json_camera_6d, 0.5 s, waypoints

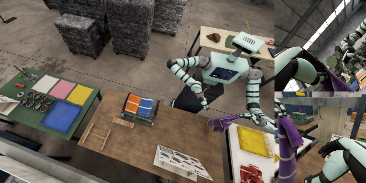R 600 119 958, 67 47 57, -13 84 -53, 61, tips 13 3 105, 18 76 105, 3 76 105. L 768 184 843, -82 5 56, 48 59 65, 1, tips 13 -31 104, 18 -44 106, 3 -45 106. Base. Camera 2125, 2 -53 -85
{"right": {"position": [0.600, 0.119, 0.958], "rotation": [0.728, -0.282, -0.625, -0.129, 0.839, -0.529], "gripper": 0.061, "thumb": [0.013, 0.003, 0.105], "index": [0.018, 0.076, 0.105], "middle": [0.003, 0.076, 0.105]}, "left": {"position": [0.768, 0.184, 0.843], "rotation": [0.303, -0.802, 0.514, 0.478, 0.595, 0.646], "gripper": 0.001, "thumb": [0.013, -0.031, 0.104], "index": [0.018, -0.044, 0.106], "middle": [0.003, -0.045, 0.106]}, "base": [0.000, 0.000, 0.000]}

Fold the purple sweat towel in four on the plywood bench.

{"right": {"position": [0.589, 0.116, 0.961], "rotation": [0.722, -0.290, -0.628, -0.124, 0.839, -0.530], "gripper": 0.060, "thumb": [0.013, 0.003, 0.105], "index": [0.018, 0.076, 0.106], "middle": [0.003, 0.075, 0.106]}, "left": {"position": [0.757, 0.179, 0.844], "rotation": [0.304, -0.805, 0.510, 0.491, 0.591, 0.640], "gripper": 0.000, "thumb": [0.015, -0.051, 0.096], "index": [0.017, -0.028, 0.099], "middle": [0.004, -0.038, 0.102]}, "base": [-0.002, -0.122, 0.000]}
